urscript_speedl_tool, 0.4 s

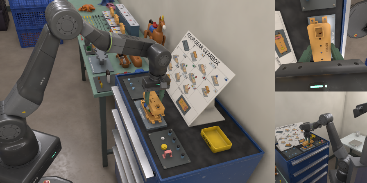R 112 678 797, 1 100 0, -95 0 -30, 53. Base. Camera 771, 4 62 78, 100 -6 0

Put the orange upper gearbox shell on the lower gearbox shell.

speedl(in_tool([-0.018, 0.009, 0.045, 0.00, 0.00, 0.00]), a=5)
rq_move(155)
set_base([0.000, 0.000, 0.000])
